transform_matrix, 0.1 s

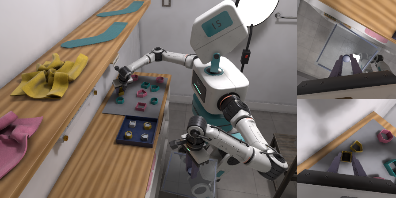R 569 -402 32, 17 -47 -87, -94 -34 0, 41. L 321 440 168, -1 0 -100, 25 -97 0, 29. Base. Camera 567 983 985, -12 -79 -60, -99 17 -3
right matrix: 0.295 -0.941 0.168 0.569 -0.816 -0.339 -0.468 -0.402 0.497 0.001 -0.868 0.032; gripper: 0.041
left matrix: 0.969 0.247 -0.008 0.321 0.247 -0.969 -0.003 0.440 -0.008 0.001 -1.000 0.168; gripper: 0.029
base: 0.000 0.000 0.000

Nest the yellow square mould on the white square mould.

right matrix: 0.295 -0.941 0.168 0.569 -0.816 -0.339 -0.468 -0.401 0.497 0.001 -0.868 0.041; gripper: 0.038
left matrix: 0.969 0.247 -0.007 0.321 0.247 -0.969 -0.003 0.440 -0.008 0.001 -1.000 0.169; gripper: 0.019
